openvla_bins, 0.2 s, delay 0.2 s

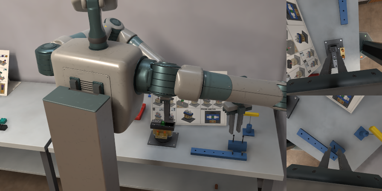R 448 170 1706, 4 85 52, 95 -19 23, 28. L 122 107 1775, 4 85 52, -22 52 -83, 17. Base. Camera 2019, -4 -85 -52

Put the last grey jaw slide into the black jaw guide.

128 128 128 128 128 128 55 129 134 132 114 128 131 0 128 128 128
